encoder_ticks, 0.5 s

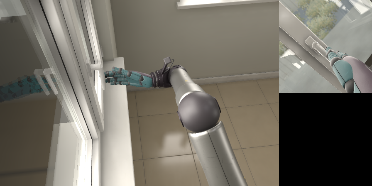R joints 68 51 -24 77 -75 -98 141, 367 -488 1394, 74 67 -6, 67 -74 6, 24, tips 55 104 74, 27 135 105, 5 150 106, -18 136 106, -41 123 85. Torso joints 941. Camera 332 58 2074, -5 -61 -79, -99 11 -2
2817,2625,1779,2925,1199,928,3655,24,55,104,74,27,135,105,5,150,106,-18,136,106,-41,123,85,941

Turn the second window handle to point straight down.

2992,2650,1832,2846,1093,847,3555,29,55,104,75,27,143,97,5,153,102,-18,145,97,-40,123,85,941
